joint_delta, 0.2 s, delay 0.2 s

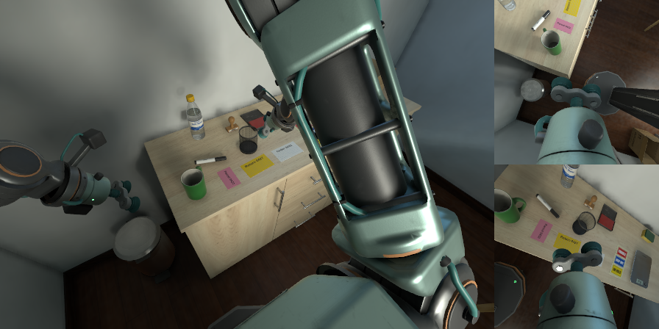R joints 145 -14 -40 130 -43 16 123, 525 -353 273, 65 -3 -76, 52 -71 47, 40. L joints 143 28 50 124 23 -20 110, 445 45 314, 12 -50 -86, -99 -12 -6, 40. Torso joints 715. Camera 117 -39 693, 56 -34 -76, -52 -86 0

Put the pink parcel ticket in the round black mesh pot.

R434529672365690420508500 L499501499499500499499500
